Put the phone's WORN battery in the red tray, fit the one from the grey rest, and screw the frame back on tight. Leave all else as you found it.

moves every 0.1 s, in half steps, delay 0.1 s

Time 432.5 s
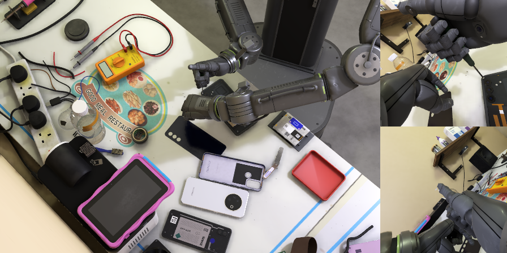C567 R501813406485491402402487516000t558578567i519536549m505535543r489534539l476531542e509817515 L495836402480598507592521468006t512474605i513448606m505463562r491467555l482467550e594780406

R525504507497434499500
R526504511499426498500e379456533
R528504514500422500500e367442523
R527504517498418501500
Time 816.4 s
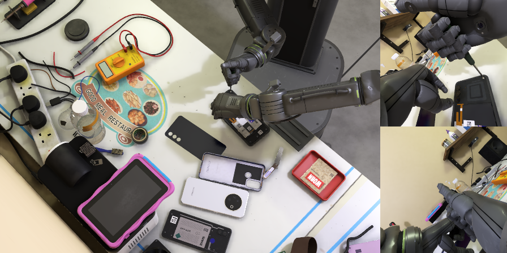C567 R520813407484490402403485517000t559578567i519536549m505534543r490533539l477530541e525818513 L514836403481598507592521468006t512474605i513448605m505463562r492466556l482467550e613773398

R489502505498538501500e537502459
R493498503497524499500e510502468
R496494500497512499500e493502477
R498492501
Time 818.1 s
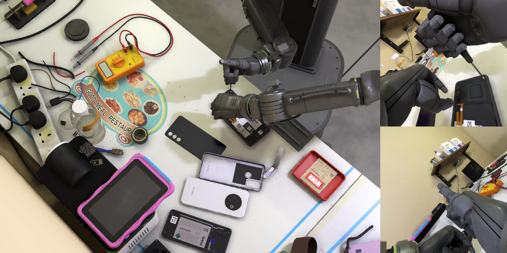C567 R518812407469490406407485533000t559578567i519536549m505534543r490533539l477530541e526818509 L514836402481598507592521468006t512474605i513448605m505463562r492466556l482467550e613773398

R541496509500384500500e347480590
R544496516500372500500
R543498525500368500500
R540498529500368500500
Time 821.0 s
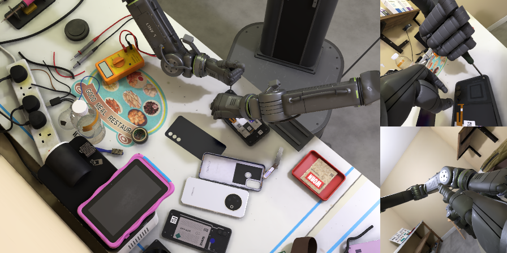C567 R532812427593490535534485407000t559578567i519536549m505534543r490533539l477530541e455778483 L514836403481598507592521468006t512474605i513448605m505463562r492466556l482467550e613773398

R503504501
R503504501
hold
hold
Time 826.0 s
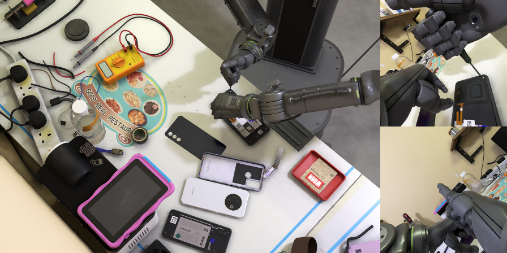C567 R525811408528489405405485473000t559578567i519536549m505534543r490533539l477530541e498813521 L514836403481598507592521468006t512474605i513448605m505463562r492466556l482467550e613773398

R534500535501368502500
R526502541502370504500
R512506545503370503500
R500508546503370503500
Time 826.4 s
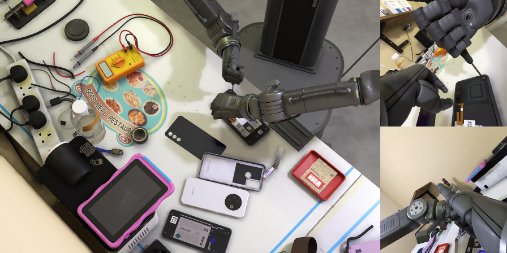C567 R534810415586487451450483415000t559578567i519536549m505534543r490533539l477530541e464794508 L514836403481598507592521468006t512474605i513448605m505463562r492466556l482467550e613773398

R490508548504368505500
R485510547503374507500
R487510536504408509500
R491508521503448507500
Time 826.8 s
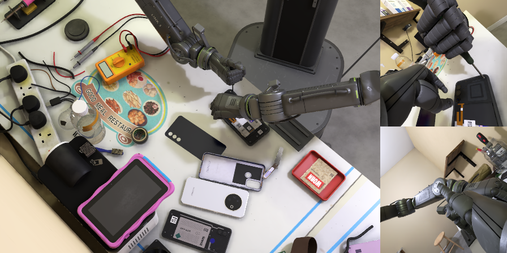C567 R533811425597488521519483403000t559578567i519536549m505534543r490533539l477530541e454779486 L514836402481598507592521468006t512474605i513448605m505463562r492466556l482467550e613773398

R498506510
R502504504
R503504501
R503504501
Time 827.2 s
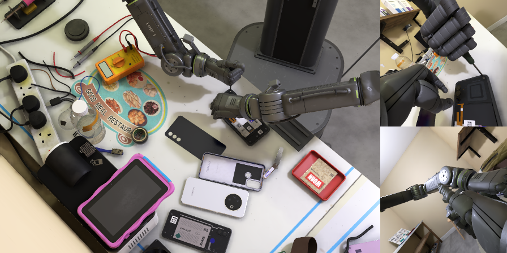C567 R532813427593490535533485407000t559578567i519536549m505534543r490533539l477530541e455778483 L514836403481598507592521468006t512474605i513448605m505463562r492466556l482467550e613773398

hold
hold
R500504500
R500506500500502500500
R501506497500510500500
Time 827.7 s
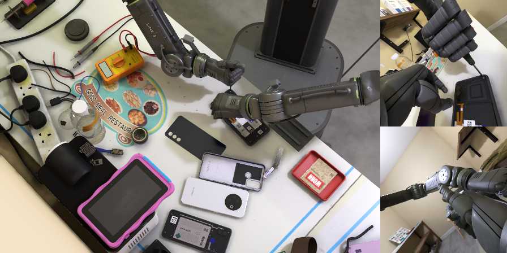C567 R532813427593491535534485407000t559578567i519536549m505534543r490533539l477530541e455778483 L514836403481598507592521468006t512474605i513448605m505463562r492466556l482467550e613773398

R502506495502520499500
R505506491501530497500
R504504488501538497500
R505504487501544497500
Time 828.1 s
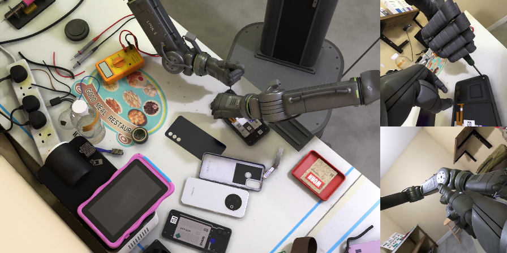C567 R533813425597491524522485404000t559578567i519536549m505534543r490533539l477530541e454780488 L514836403481598507592521468006t512474605i513448605m505463562r492466556l482467550e613773398

R505504485501546497500
R503504486501548497500
R503504486501548497500
R501504487501548497500
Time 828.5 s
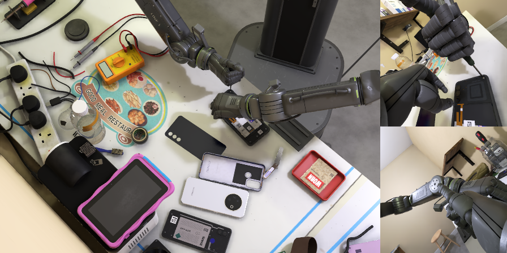C567 R534813422600491497496485401000t559578567i519536549m505534543r490533539l477530541e456784497 L514836403481598507592521468006t512474605i513448605m505463562r492466556l482467550e613773398

R500504485501548497500e527540549
R498504486499548498500
R498506486499548498500
R498506486499550498500
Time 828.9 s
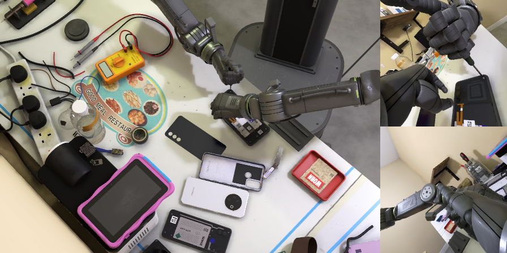C567 R533813418595491470469485406000t559578567i519536549m505534543r490533539l477530541e461791506 L514836403481598507592521468006t512474605i513448605m505463562r492466556l482467550e613773398

R496504486501552497500
R494504485501554497500
R491504484499556498500
R489504485499560498500
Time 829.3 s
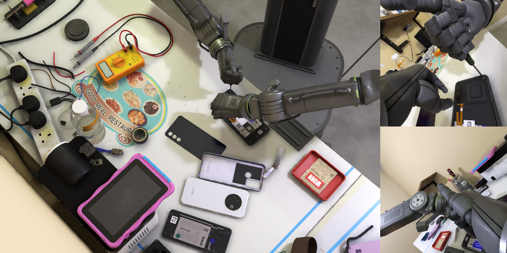C567 R532813414582491443442485420000t559578567i519536549m505534543r490533539l477530541e472801516 L514836403481598507592521468006t512474605i513448605m505463562r492466556l482467550e613773398

R488504486499564498500
R486504486499566498500e615556532
R484506487499566498500
R482506488501566497500
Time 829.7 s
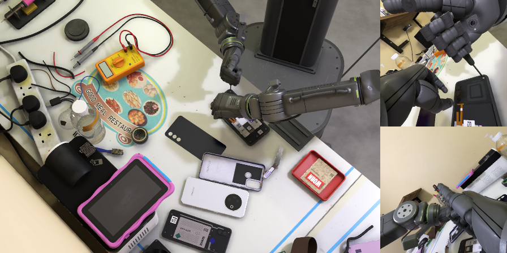C567 R529813411556490418417484446000t559578567i519536549m505534543r490533539l477530541e491811522 L514836403481598507592521468006t512474605i513448605m505463562r492466556l482467550e613773398

R481506491501566497500
R480504493499566498500
R480504493499566498500
R479504496499566498500
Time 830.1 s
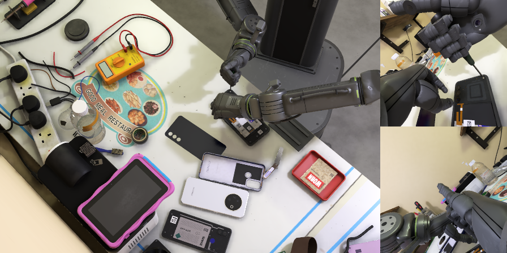C567 R525813408521491403403485481000t559578567i519536549m505534543r490533539l477530541e511816521 L514836403481598507592521468006t512474605i513448605m505463562r492466556l482467550e613773398

R480506498499566498500
R481504501498562501500
R481504501498556501500e570504449
R484504503497546499500e542502450
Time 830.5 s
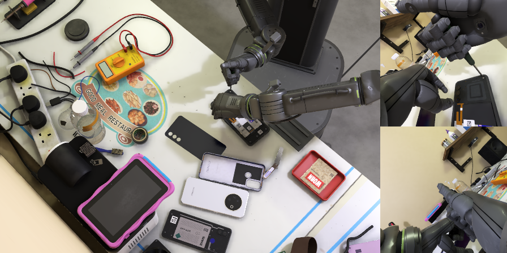C567 R520813407484491402403485517000t559578567i519536549m505534543r490533539l477530541e527818514 L515836403481598507592521468006t512474605i513448605m505463562r492466556l482467550e613773398

R486504504497538499500e517504454
R491500504497524499500e498504464
R494496502e488504477
R498492501
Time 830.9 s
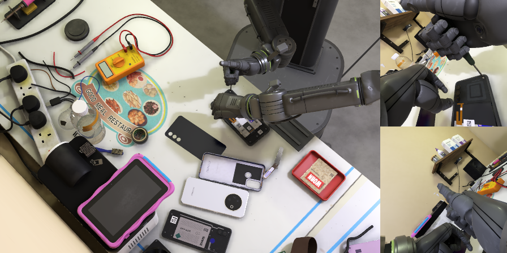C567 R517813408465491407408485536000t559578567i519536549m505534543r490533539l477530541e529818508 L514836403481598507592521468006t512474605i513448605m505463562r492466556l482467550e613773398

R498488501
hold
hold
R501498502
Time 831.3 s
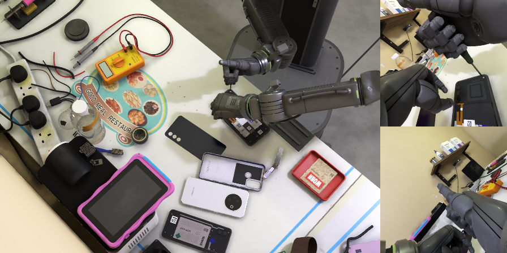C567 R517812408464490407408485537000t559578567i519536549m505534543r490533539l477530541e528818508 L514836403481598507592521468006t512474605i513448605m505463562r492466556l482467550e613773398

hold
hold
R513498501500458500500e457498542
R529496501500416500500
R541496509500384500500e347480590
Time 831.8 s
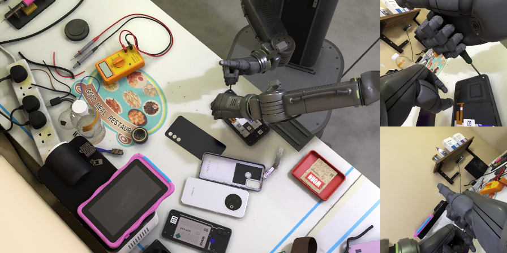C567 R519812407483490402403485519000t559578567i519536549m505534543r490533539l477530541e522818513 L515836402480598507592521468006t512474605i513448605m505463562r492466556l482467550e613773398

R545496518500372500500
R543498525500368500500
R541498531499368503500
R534500535501368502500
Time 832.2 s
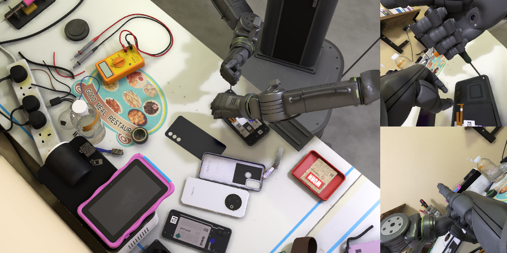C567 R529811410555488417416485447000t559578567i519536549m505534543r490533539l477530541e489810521 L514836403481598507592521468006t512474605i513448605m505463562r492466556l482467550e613773398

R526504541501370502500
R510506544503370503500
R498508546504370505500
R490508548502370506500
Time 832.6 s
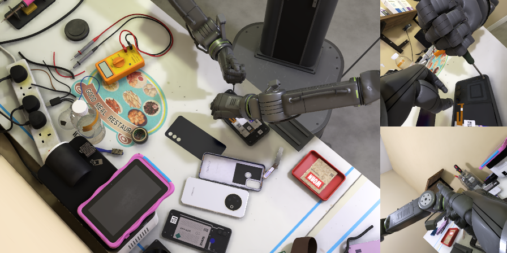C567 R534810418597487477475483405000t559578567i519536549m505534543r490533539l477530541e459788502 L514836402481598507592521468006t512474605i513448605m505463562r492466556l482467550e613773398

R485510547503374507500
R487510536505408507500
R491508521505448507500
R498506510
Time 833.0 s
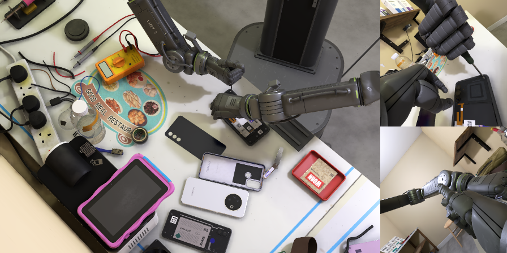C567 R532812426594489532530485406000t559578567i519536549m505534543r490533539l477530541e454778484 L514836402481598507592521468006t512474605i513448605m505463562r492466556l482467550e613773398

R502504504
R503504501
R503504501
R503502501
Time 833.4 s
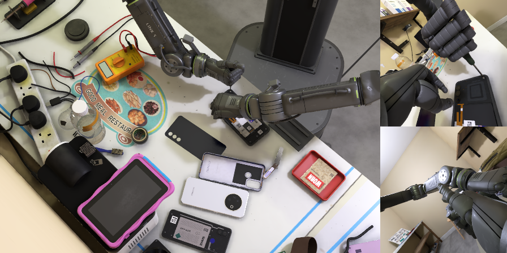C567 R532813427593490535533485407000t559578567i519536549m505534543r490533539l477530541e455778483 L514836403481598507592521468006t512474605i513448605m505463562r492466556l482467550e613773398

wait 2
R503496501
R503494501
R501492502
hold
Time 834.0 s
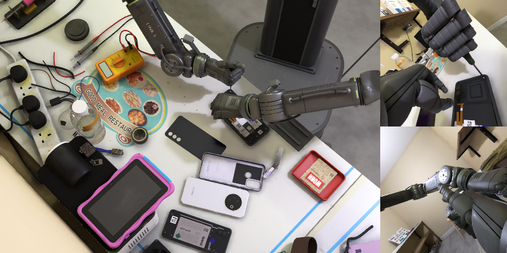C567 R532813427593490535533485407000t559578567i519536549m505534543r490533539l477530541e455778483 L514836403481598507592521468006t512474605i513448605m505463562r492466556l482467550e613773398

R503496501
R502498499
hold
R502502499
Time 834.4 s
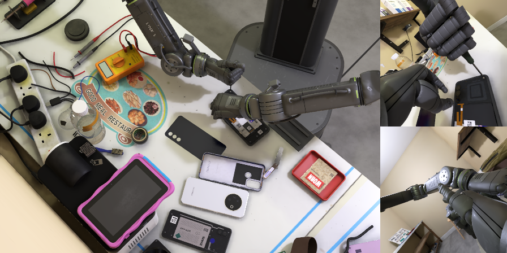C567 R532812426593490535533485407000t559578567i519536549m505534543r490533539l477530541e454778483 L514836403481598507592521468006t512474605i513448605m505463562r492466556l482467550e613773398

hold
R503504501
R501504502
R501504502
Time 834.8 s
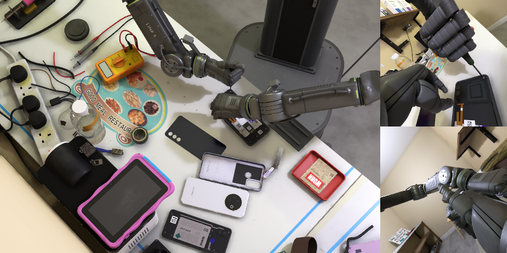C567 R532813426593490535533485407000t559578567i519536549m505534543r490533539l477530541e455778483 L514836403481598507592521468006t512474605i513448605m505463562r492466556l482467550e613773398

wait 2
R503502501
hold
R503504501
R501506502
R502506499500508500500
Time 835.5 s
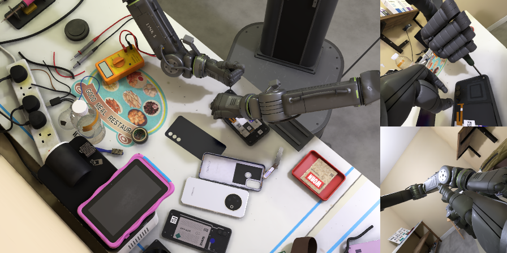C567 R532813426593491535533485407000t559578567i519536549m505534543r490533539l477530541e455778483 L514836403481598507592521468006t512474605i513448605m505463562r492466556l482467550e613773398

R503506497499518498500
R505506491501532497500
R506504489501540497500
R505504487501544497500
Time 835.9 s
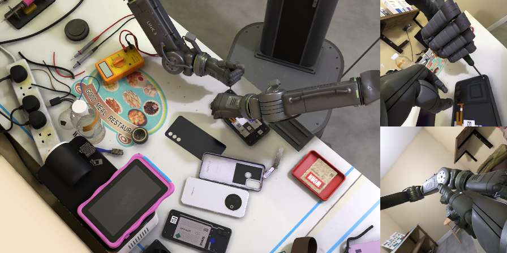C567 R533813425597491524522484404000t559578567i519536549m505534543r490533539l477530541e454780488 L514836403481598507592521468006t512474605i513448605m505463562r492466556l482467550e613773398

R505504485501546497500
R503504486501546497500
R503504486501548497500
R501504487501548497500
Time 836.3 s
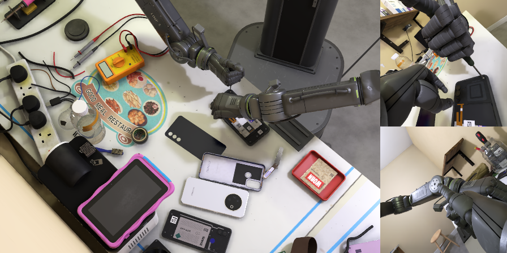C567 R534813422600491497496484401000t559578567i519536549m505534543r490533539l477530541e456784497 L514836403481598507592521468006t512474605i513448605m505463562r492466556l482467550e613773398

R500504485501548497500e527540549
R498504486501548497500
R498504486501548497500
R498504486499550498500
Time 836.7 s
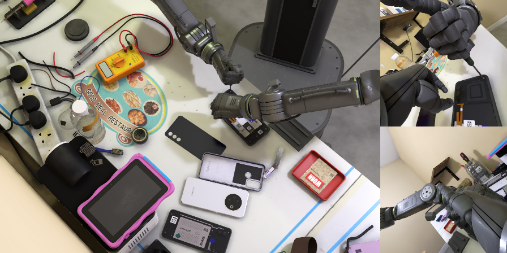C567 R533813418595491470469485406000t559578567i519536549m505534543r490533539l477530541e461791506 L514836403481598507592521468006t512474605i513448605m505463562r492466556l482467550e613773398

R496504486499550498500
R494504485499554498500
R491504484499556498500
R489504485499562498500
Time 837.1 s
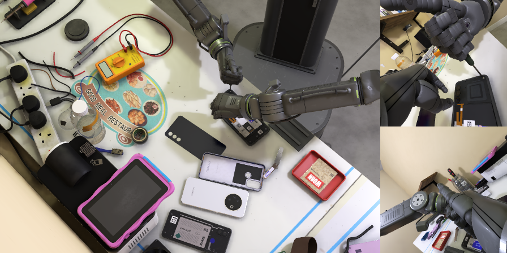C567 R532813414582491443443484420000t559578567i519536549m505534543r490533539l477530541e473801516 L514836403481598507592521468006t512474605i513448605m505463562r492466556l482467550e613773398

R488504486498564496500e611562542
R486504486499566498500e615556530
R484504487501566497500
R482506488501566497500
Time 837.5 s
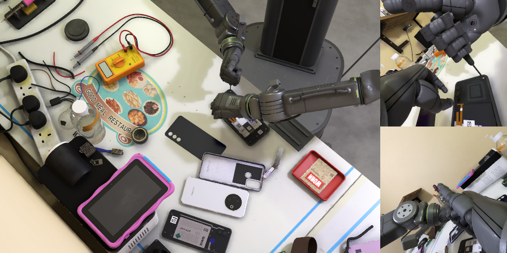C567 R529813411556491418418484446000t559578567i519536549m505534543r490533539l477530541e492811522 L514836403481598507592521468006t512474605i513448605m505463562r492466556l482467550e613773398

R481506491499566498500
R480504493499566498500
R480504493499566498500
R479504496499566498500
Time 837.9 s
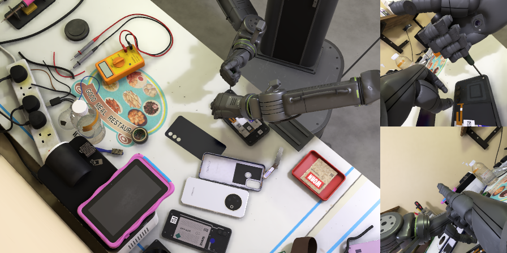C567 R524813408521491403403485480000t559578567i519536549m505534543r490533539l477530541e511816521 L514836403481598507592521468006t512474605i513448605m505463562r492466556l482467550e613773398

R480504498499566498500
R480504500497562499500
R481504501497556499500e570504449
R484504503497546499500e542502450
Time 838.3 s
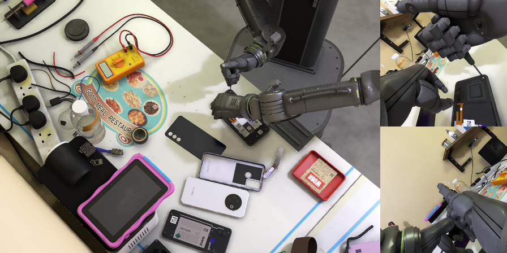C567 R520813407484491402403485517000t559578567i519536549m505534543r490533539l477530541e527818514 L515836403481598507592521468006t512474605i513448605m505463562r492466556l482467550e613773398

R488504503497538499500e519502453
R493500503498524501500e500504463
R496496502e490504476
R498492501e488502488
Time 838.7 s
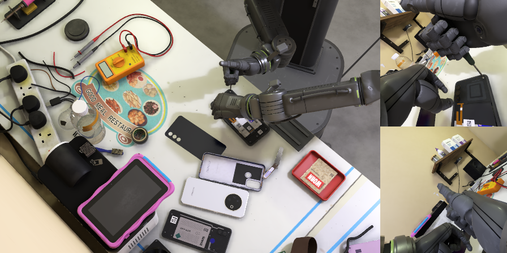C567 R517813408465491407408485536000t559578567i519536549m505534543r490533539l477530541e529818508 L514836403481598507592521468006t512474605i513448605m505463562r492466556l482467550e613773398

R498488501
hold
hold
hold
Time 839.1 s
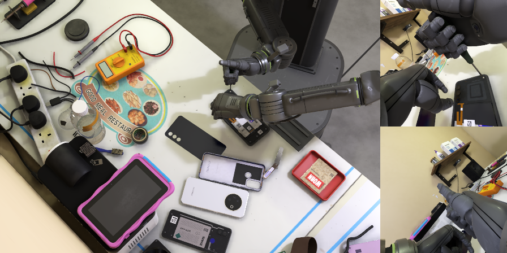C567 R517812407464490407408485537000t559578567i519536549m505534543r490533539l477530541e528818508 L514836403481598507592521468006t512474605i513448605m505463562r492466556l482467550e613773398

hold
R513498501500458500500e457500542
R529496503500416500500
R541496509500384500500e349480589
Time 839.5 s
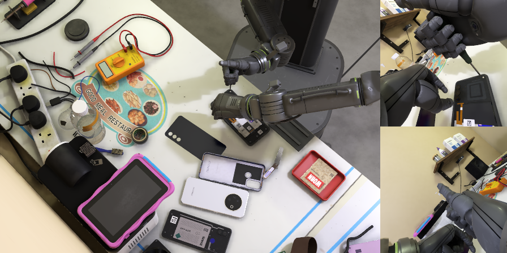C567 R519812407483490402403485519000t559578567i519536549m505534543r490533539l477530541e522818513 L515836402480598507592521468006t512474605i513448605m505463562r492466556l482467550e613773398

R544496516499372498500e314462569
R542498523500368500500e289440534
R541498531500368500500e275416490 L500500500
R535500537500368500500e274388441
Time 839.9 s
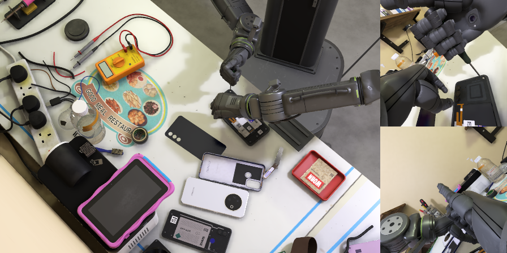C567 R529811410555489417417484447000t559578567i519536549m505534543r490533539l477530541e489810521 L514836403481598507592521468006t512474605i513448605m505463562r492466556l482467550e613773398

R526502541501370502500e292366397
R511506543503370503500
R500506546504370505500
R490508548502370506500
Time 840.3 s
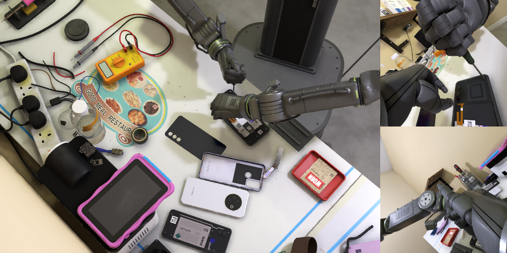C567 R535811418597487477475483405000t559578567i519536549m505534543r490533539l477530541e458788501 L514836402481598507592521468006t512474605i513448605m505463562r492466556l482467550e613773398

R485510547503374507500
R487510536503408507500
R491508521503448507500
R498506510502480504500
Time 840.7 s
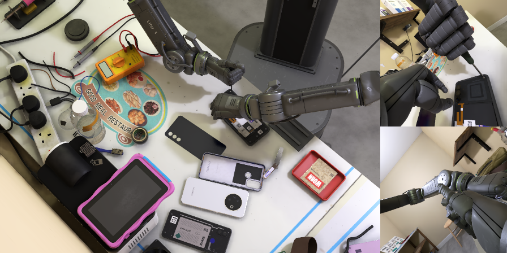C567 R532812426594490532530485406000t559578567i519536549m505534543r490533539l477530541e454778484 L514836402481598507592521468006t512474605i513448605m505463562r492466556l482467550e613773398

R502504504
R503504501
hold
R503502501
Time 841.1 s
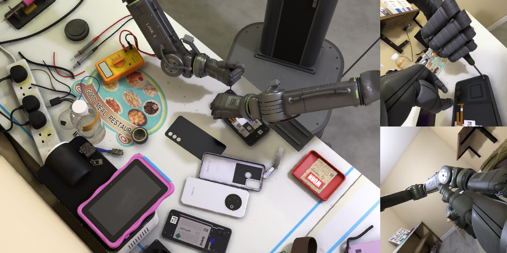C567 R532813426593490535533485407000t559578567i519536549m505534543r490533539l477530541e455778483 L514836402481598507592521468006t512474605i513448605m505463562r492466556l482467550e613773398

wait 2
R500504500
R500506500
R501506497500508500500
R502506495502518499500
R503504492501530497500
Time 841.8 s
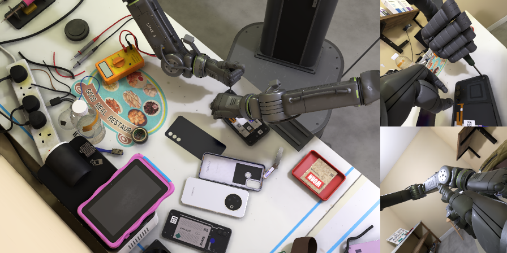C567 R532813426595491531530485406000t559578567i519536549m505534543r490533539l477530541e455778484 L514836403481598507592521468006t512474605i513448605m505463562r492466556l482467550e613773398

R504504490501540497500
R505504487501544497500
R505504485501546497500
R503504486501548497500
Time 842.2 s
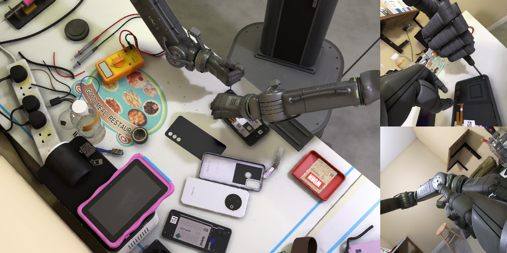C567 R533813423599491508506484401000t559578567i519536549m505534543r490533539l477530541e455781492 L514836403481598507592521468006t512474605i513448605m505463562r492466556l482467550e613773398

R503504486501548497500
R501504487501548497500
R501504487501548497500
R500504485501548497500
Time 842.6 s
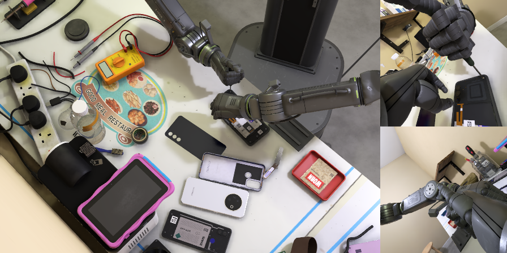C567 R533813419598491480479484404000t559578567i519536549m505534543r490533539l477530541e458787501 L514836403481598507592521468006t512474605i513448605m505463562r492466556l482467550e613773398

R498504486501548497500
R496504486501550497500
R496504486501552497500e561556557
R494504485499554498500e573560556
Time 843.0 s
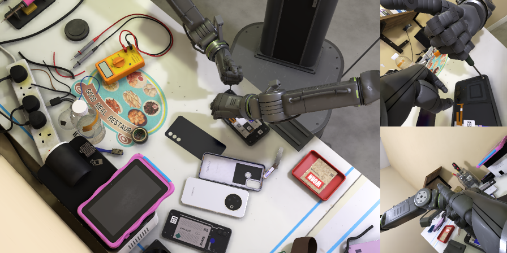C567 R533813415588491453452485413000t559578567i519536549m505534543r490533539l477530541e466796511 L514836403481598507592521468006t512474605i513448605m505463562r492466556l482467550e613773398

R494504485499558498500e588562554
R489504485499562498500e603564554
R488504486501564497500e613562546
R485504485501566497500
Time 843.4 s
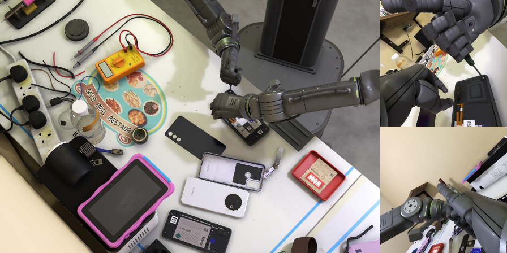C567 R530813412567490427426484434000t559578567i519536549m505534543r490533539l477530541e481806520 L514836403481598507592521468006t512474605i513448605m505463562r492466556l482467550e613773398

R484504487501566497500
R483504490501566497500
R481504491502566499500
R480504493499566498500
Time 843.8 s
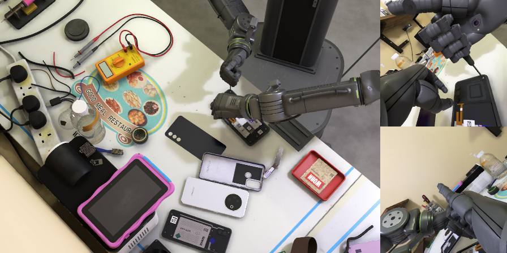C567 R526813409535491407407485467000t559578567i519536549m505534543r490533539l477530541e501814523 L514836403481598507592521468006t512474605i513448605m505463562r492466556l482467550e613773398

R481504495499566498500
R480504498499566498500
R480504498499566498500
R480504500499562498500
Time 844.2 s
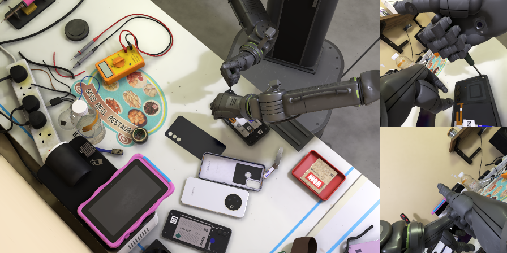C567 R521813407498490400401485504000t559578567i519536549m505534543r490533539l477530541e520817518 L514836402481598507592521468006t512474605i513448605m505463562r492466556l482467550e613773398

R481504501500556500500e572504450
R484504504500548500500e544502451
R489502505499538498500e521502452
R493498503497524499500e502502464
